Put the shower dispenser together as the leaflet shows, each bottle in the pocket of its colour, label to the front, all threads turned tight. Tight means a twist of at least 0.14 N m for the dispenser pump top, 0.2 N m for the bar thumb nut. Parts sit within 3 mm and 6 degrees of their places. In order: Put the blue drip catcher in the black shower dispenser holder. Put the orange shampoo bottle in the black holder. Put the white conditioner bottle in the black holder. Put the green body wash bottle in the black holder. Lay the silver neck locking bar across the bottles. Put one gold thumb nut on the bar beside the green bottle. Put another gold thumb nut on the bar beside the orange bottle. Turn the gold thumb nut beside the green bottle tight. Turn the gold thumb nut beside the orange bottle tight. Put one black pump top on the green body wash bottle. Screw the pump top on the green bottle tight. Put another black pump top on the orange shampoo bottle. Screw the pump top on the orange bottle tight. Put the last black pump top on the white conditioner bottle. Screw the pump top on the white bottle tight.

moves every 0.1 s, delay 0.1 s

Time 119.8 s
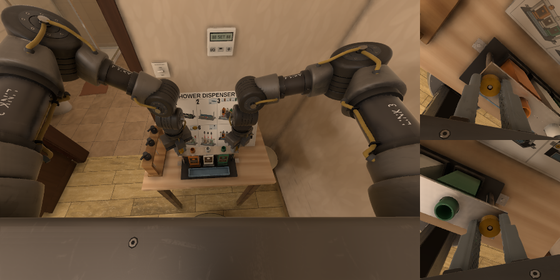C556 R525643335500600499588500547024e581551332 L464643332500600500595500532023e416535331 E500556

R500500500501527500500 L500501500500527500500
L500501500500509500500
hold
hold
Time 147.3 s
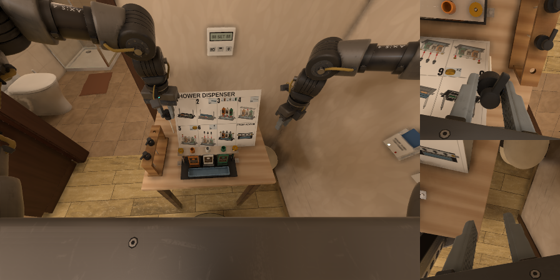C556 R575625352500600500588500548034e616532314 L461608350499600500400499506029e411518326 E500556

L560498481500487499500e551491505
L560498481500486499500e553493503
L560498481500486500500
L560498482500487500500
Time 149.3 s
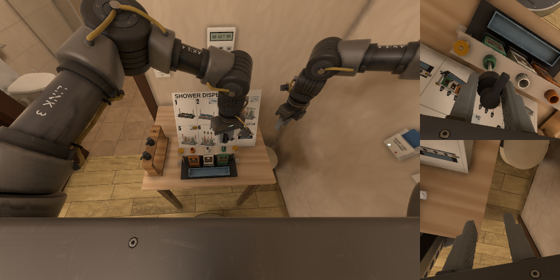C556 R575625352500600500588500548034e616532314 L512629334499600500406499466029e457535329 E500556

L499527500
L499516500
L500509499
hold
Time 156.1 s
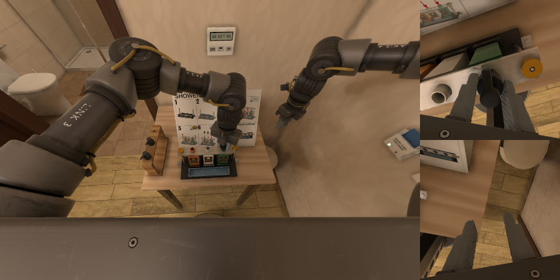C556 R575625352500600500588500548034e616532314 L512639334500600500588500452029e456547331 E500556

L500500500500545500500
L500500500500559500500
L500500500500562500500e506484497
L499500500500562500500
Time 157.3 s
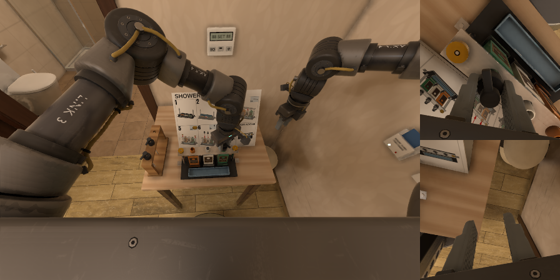C556 R575625352500600500588500548034e616532314 L512639334500600501407500463029e461535328 E500556

L499500500499562501500e500501500
L499500500500562500500e498503501
L499500500500562500500e500500500
L499500500500562500500e500499500
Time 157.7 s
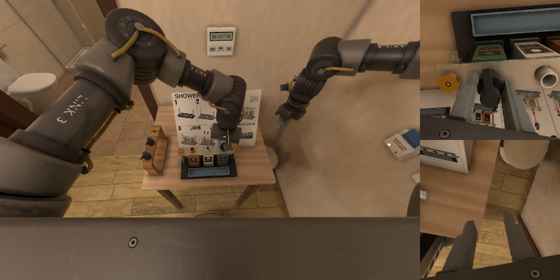C556 R575625352500600500588500548034e616532314 L512639334500600500406500535029e460536328 E500556

L499500500500562501500e501501500
L499500500501562500500e500500500
L499500500501562500500e500500500
L499500500501562500500e500500500
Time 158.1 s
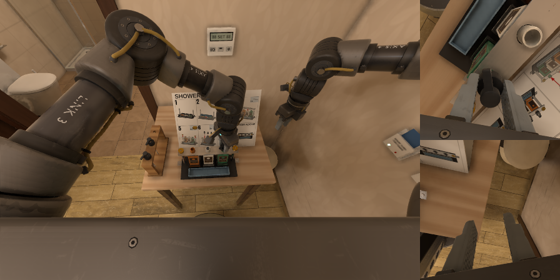C556 R575625352500600500588500548034e616532314 L512640334501600500473500596029e460536328 E500556

L499500500500562500500e500500500
L499500500500562500500e500501500
L499500500500562500500e500500500
L499500500500562500500e501501500
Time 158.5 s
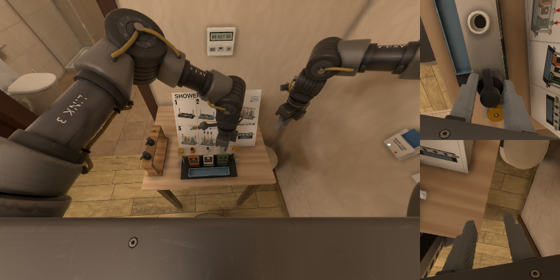C556 R575625352500600500588500548034e616532314 L512639334500600500544500590029e460536328 E500556

L500500500500562500500
L500500500500562500500
L500500500500558501500
L500500500500539501500
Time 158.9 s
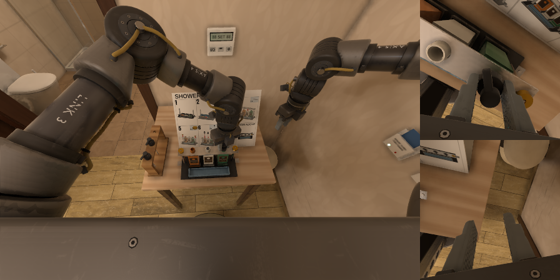C556 R575625352500600500588500548034e616532314 L512640334501600500598499518029e462533327 E500556

L499500500500517501500
L499500500500504500500
hold
hold
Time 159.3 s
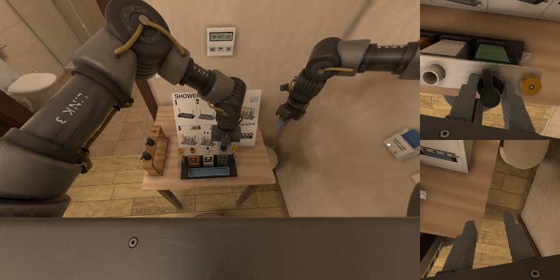C556 R575625352500600500588500548034e616532314 L512640334500600500600500494029e463532326 E500556

L499500500500500500540
hold
hold
L500500500
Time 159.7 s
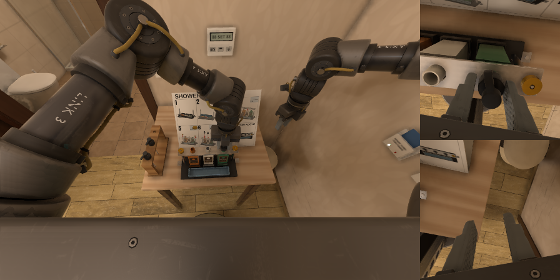C556 R575625352500600500588500548034e616532314 L512640334501600500600499494048e463532327 E500556

hold
hold
L500500500500488500500
L500500500500466500500
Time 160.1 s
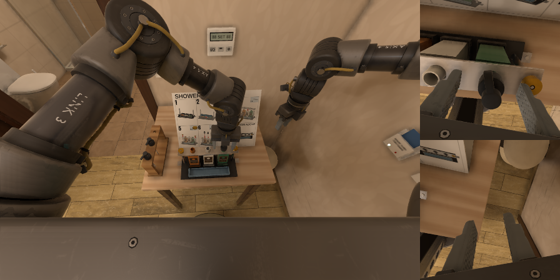C556 R575625352500600500588500548034e616532314 L512640334500600500600500494069e463532327 E500556

L500500500500448500500
L500499500500441500500
L500499500500441500500
L500499500500441500500
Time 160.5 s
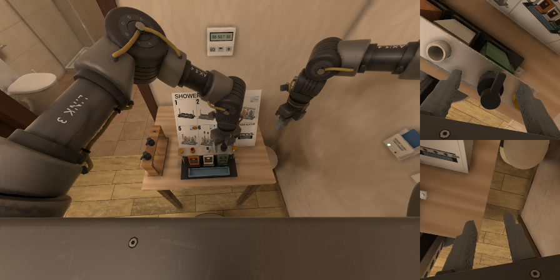C556 R575625352500600500588500548034e616532314 L512640334500600500587500549069e460536328 E500556

L500500500500440500500
L500500499500441500500
L500500500500441500500
L500500500500441500500
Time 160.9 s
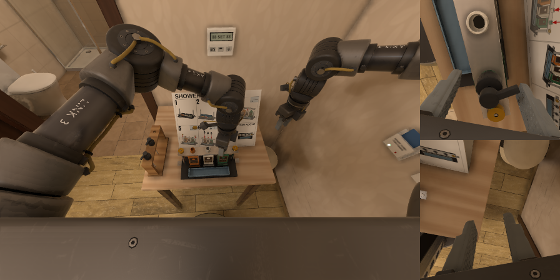C556 R575625352500600500588500548034e616532314 L512640334501600500516500599069e457544330 E500556

L500500500500441500500e498509501
L500500499500441500500e500502500
L500500499500440500500e500500500
R500500499 L500500499500441500500e500500500
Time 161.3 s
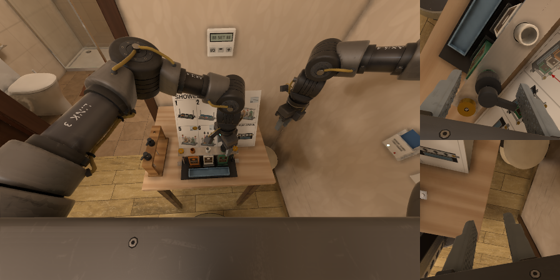C556 R575626352500600500588500548034e616533314 L512640334500600500448500586069e456547330 E500556

L500498500500440500500e500499500
L500499500500441500500e500500500
L500500500500440500500e501500500
L500500500500441500500e501499500
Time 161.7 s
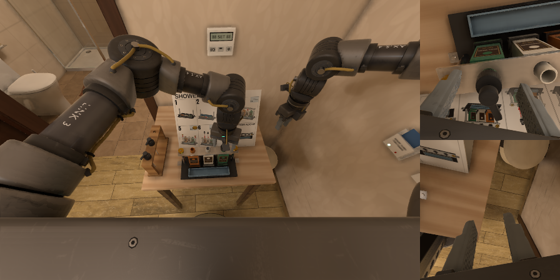C556 R575624352500600500588500548034e616532314 L512639334500600500401500512069e456546331 E500556

L500499500500441500471e500500500
L499501499499441500500e501502500
L500499500500452500460
L500499500500473500460
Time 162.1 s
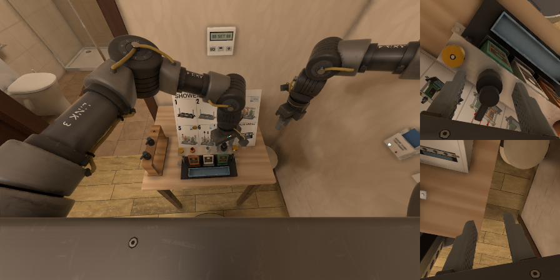C556 R575626352500600500588500548034e616532314 L512640334500600500421500438044e456547330 E500556

L500501499500491500464
hold
L500500500500513500500
L500500500500534500500
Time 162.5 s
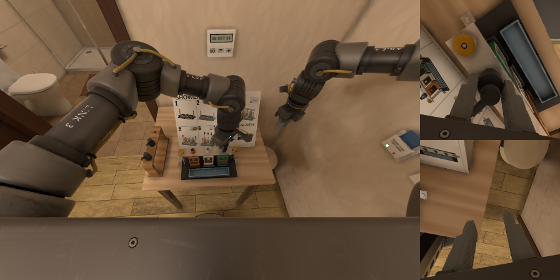C556 R575627352500600500588500548034e616533314 L512641334500600500432500427029e456549331 E500556

L499501500500552500500
L499501500500558500500e505482497
L499501499500559501500
L499501499500560501500
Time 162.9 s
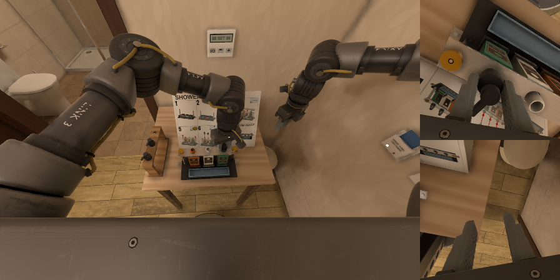C556 R575625352500600500588500548034e616533314 L512640334500600500401500486029e458541330 E500556

L499501500500560501500
L499501500500560500500
L499501500500560500500e504493498
L499501500500560500500e502497499
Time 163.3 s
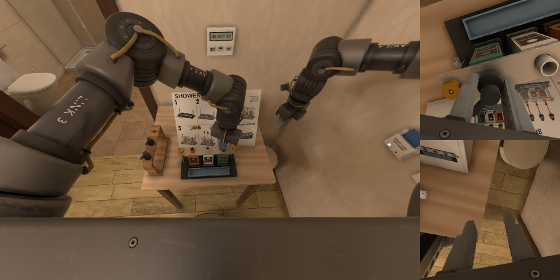C556 R575625352500600500588500548034e616532314 L512639334500600500416500554029e460536328 E500556

L499501500500560501500e500500500
L499501500500560500500e500500500
L499501500501560500500e500499500
L499501500501560500500e501501500
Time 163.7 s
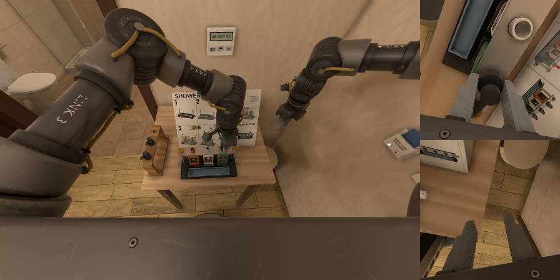C556 R575625352500600500588500548034e616532314 L512639334501600500491500600029e460535328 E500556

L499501501500560500500e500500500
L499501501500559500500e500501500
L499501501500559500500e501502500
L499501501501560500500e501502500
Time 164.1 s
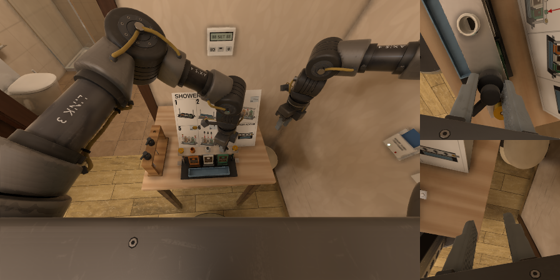C556 R575625352500600500588500548034e616532314 L512639334501600500557500582029e461535328 E500556

L499501501500560500500
L499501501500559500500
L499501501500548500500
L499501501501527501500
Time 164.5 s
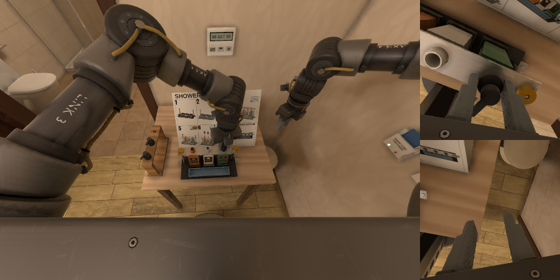C556 R575625352500600500588500548034e616532314 L512640334501600499600499506029e462533327 E500556

hold
hold
hold
L499501501500499500540
hold
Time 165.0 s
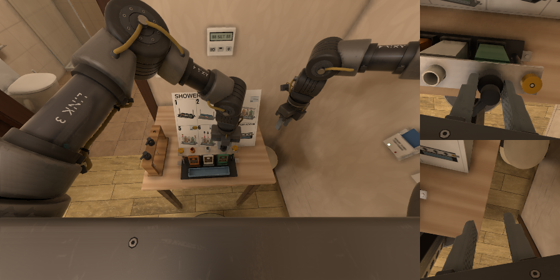C556 R575625352500600500588500548034e616532314 L512640334500600500600500492029e463532327 E500556

hold
hold
hold
hold
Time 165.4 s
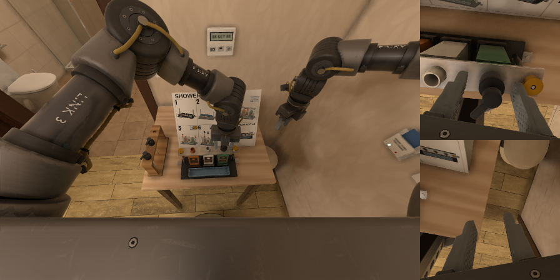C556 R575625352500600500588500548034e616532314 L512640334500600500600500492062e463532327 E500556

hold
hold
L500499500500488500500
L500499500500466500500
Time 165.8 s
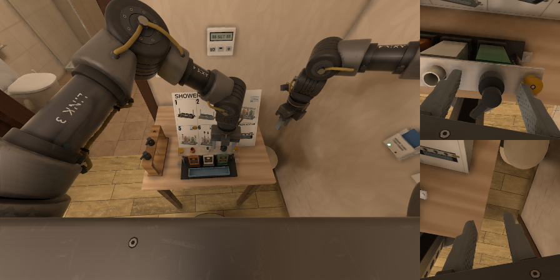C556 R575625352500600500588500548034e616532314 L512640334500600500600500492069e463532327 E500556

L500500500500447500500
L500500500500439500500
L500500500500438500500
L500500500500439500500
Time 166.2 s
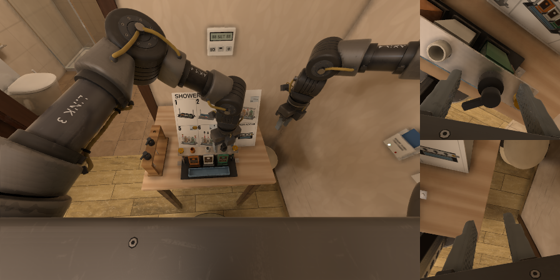C556 R575625352500600500588500548034e616532314 L512640334500600500587500549069e460537328 E500556

L500500500500439500500
L500500500500439500500
L499500500500439500500
L499500500500439500500
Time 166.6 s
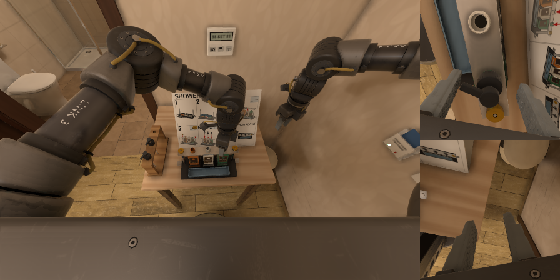C556 R575625352500600500588500548034e616532314 L512640334500600500522500597069e457543330 E500556

L499500499500438500500e498504501
L500499499500438500500e501500499
L500499500500438501500e503497499
L500500499500439500500e501501499
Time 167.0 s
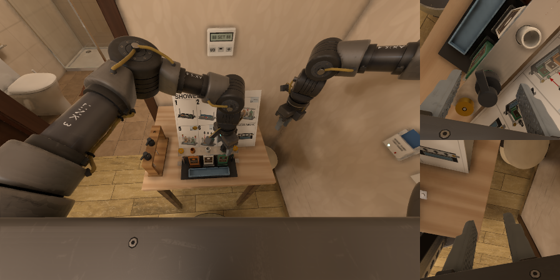C556 R575625352500600500588500548034e616532314 L512639334500600500435500576069e456546330 E500556

L500499500500439500500e500499500
L500500499500438500500e501500500
L500498501500438500500e501498500
L500501499500438500500e501498500
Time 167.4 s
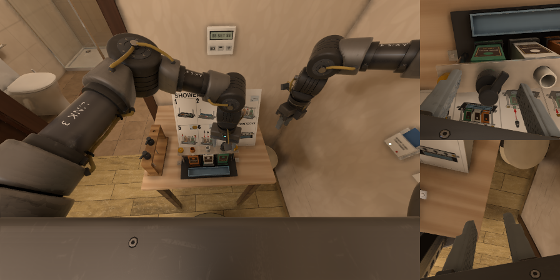C556 R575625352500600500588500548034e616532314 L512640334500600500400500503069e456546330 E500556

L500501499500439500500e500501500
L500499500500439500500e500497500
L500500500500439500500
L499499500500439500500e500499500
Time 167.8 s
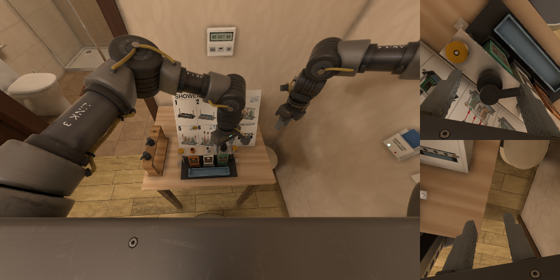C556 R575625352500600500588500548034e616532314 L512639334500600500430500429069e456546330 E500556

L500499500500438500500e499501501
L499499500500438500500e500496500
L500501499499438500500e500501500
L500499500500438500500e500498500
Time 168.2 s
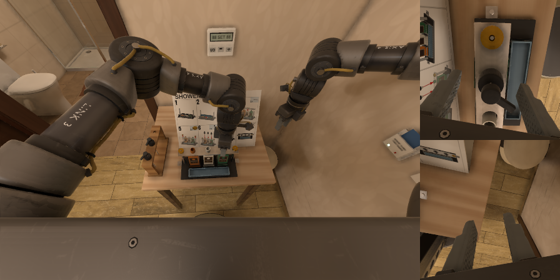C556 R575625352500600500588500548034e616532314 L512640334500600500495500400069e456546331 E500556

L500500500500438500471e498503501
L500500500500439500500
L500499500500451500460e498505501
L500500500500473500460
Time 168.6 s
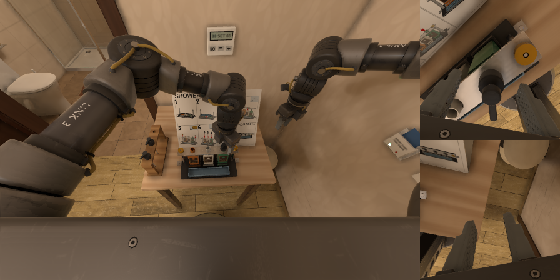C556 R575624352500600500588500548034e616532314 L512638334500600500577500436060e456547331 E500556

L500500500500491500460
L500500499500499500462
hold
hold
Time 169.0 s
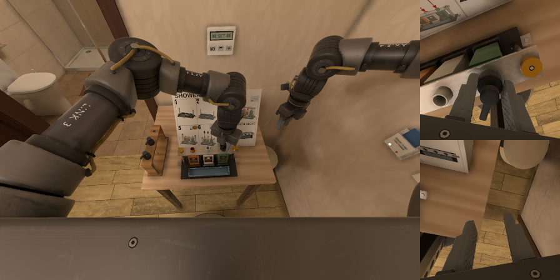C556 R575624352500600500588500548034e616532314 L512638334500600500585500448029e456547331 E500556

hold
hold
L500500500500522500500
L500500500500544500500e503487499
L500500500500558500500
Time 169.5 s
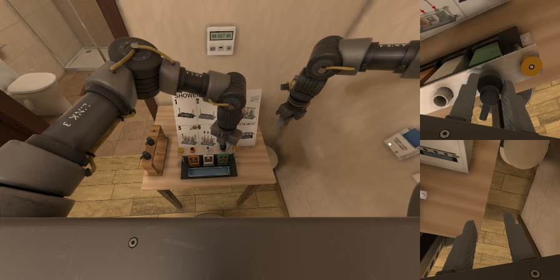C556 R575624352500600500588500548034e616532314 L512638334500600500581500441029e456547331 E500556

L500500500500560500500
L500500500499560500500e506485497
L499500500499559500500
L499500500500559500500
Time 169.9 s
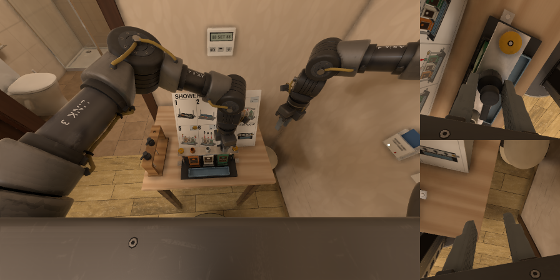C556 R575625352500600500588500548034e616532314 L512639334500600500515500401029e458542330 E500556

L499500500500559500500
L499500500500559501500e506492497
L499500500500559501500
L499500500500559501500e502498499
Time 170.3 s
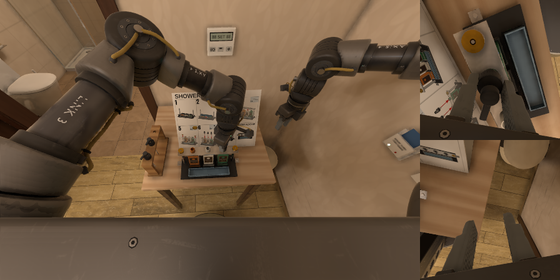C556 R575625352500600500588500548034e616532314 L512639334500600500432500427029e460536328 E500556

L499500500500560501500e500501500
L499500500500560501500
L499500500500559500500e500500500
L499500500500559501500e501501500
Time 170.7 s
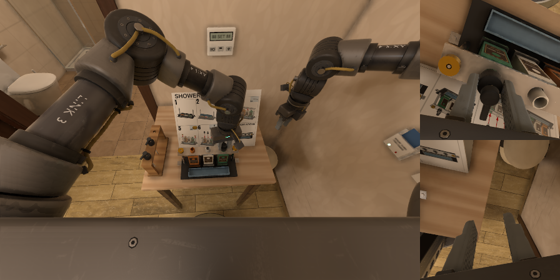C556 R575625352500600500588500548034e616532314 L512639334500600500400500498029e461535328 E500556

L499500500500560501500e499503501
L499500500500560501500
L499500500500560500500e500500500
L500500500500559500500e500501500
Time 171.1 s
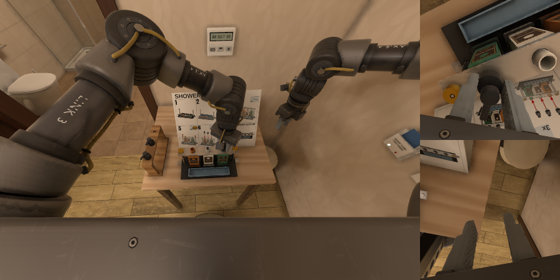C556 R575625352500600500588500548034e616532314 L512640334500600500429500571029e461536328 E500556

L500500500500559500500e500501500
L500500500500560500500e500500500
L500500500501560500500
L500500500501559500500e500500500
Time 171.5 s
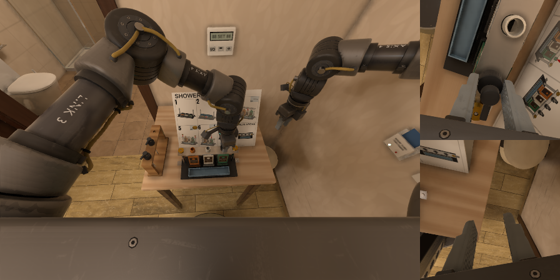C556 R575625352500600500588500548034e616532314 L512639334500600500492500600029e460536328 E500556

L499500500500559500500e500500500
L500500500500560500500e498502501
L500500500500559500500
L500500500500555500500
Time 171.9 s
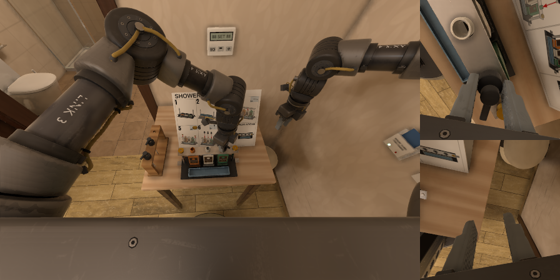C556 R575625352500600500588500548034e616532314 L512640334500600500565500576029e461536328 E500556

L500500500500551500500
L500500499500547500500
L499500500500544500500
L499500500500530500500
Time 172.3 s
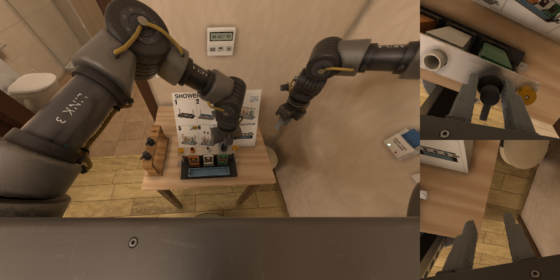C556 R575625352500600500588500548034e616532314 L512640334501600500600499509029e463531326 E500556

hold
hold
hold
L499500500500501501511
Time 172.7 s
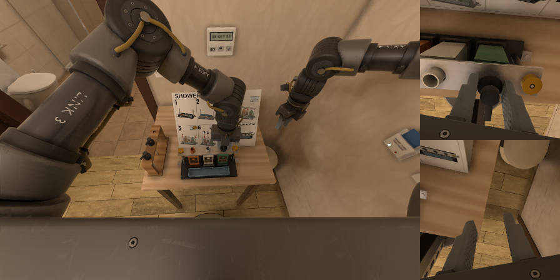C556 R575625352500600500588500548034e616532314 L512640334501600500600499490029e464530326 E500556

hold
hold
hold
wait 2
L500492499
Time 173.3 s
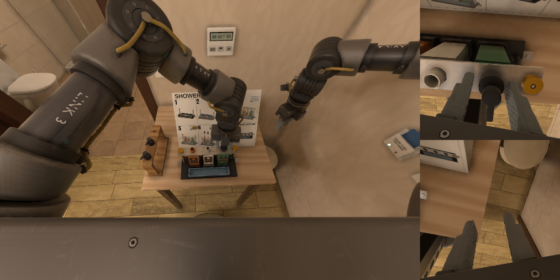C556 R575625352500600500588500548034e616532314 L512640334500600500599500489040e465530325 E500556

L500483499500499499500
L497471499500493499500
L492465499500485500500
L480471497500473500500
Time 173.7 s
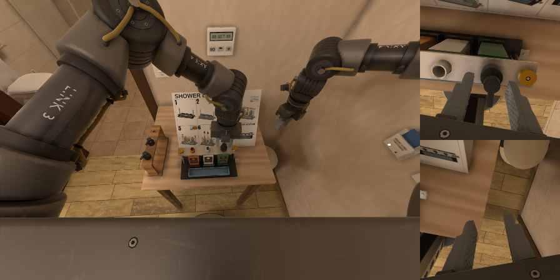C556 R575625352500600500588500548034e616532314 L511632334500600500600500495040e462525325 E500556

L469482496500464500500
L461492496499459500500
L459497496499458500500
L458501495499458500500
